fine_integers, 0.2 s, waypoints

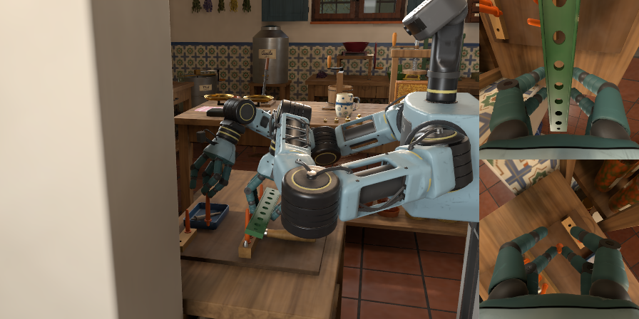R 597 32 172, 31 44 -84, 82 -57 1, 32, tips 19 -24 131, 19 24 131, -19 10 132, -19 -10 133. L 419 123 169, 26 1 -97, -96 -4 -26, 31, tips 19 23 130, 19 -24 131, -19 -24 131, -19 23 130. Base. Camera 209 1132 579, 25 -93 -27, -97 -26 -1
59652,3207,17177,-24687,-13034,-7252,3158,1860,-2388,13099,1857,2389,13106,-1857,998,13248,-1857,-957,13271,41886,12302,16914,-21180,20379,-2717,3058,1859,2302,13014,1857,-2376,13068,-1857,-2365,13071,-1857,2317,13034,0,0,0

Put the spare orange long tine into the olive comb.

57107,-351,17143,-22833,-15418,-6543,3233,1860,-2385,13102,1857,2409,13110,-1857,-430,12662,-1857,582,12618,41835,12271,16892,-21168,20367,-2686,1615,1859,-821,11511,1857,2504,9574,-1857,2416,9585,-1857,-2399,9928,-19,-29,-1
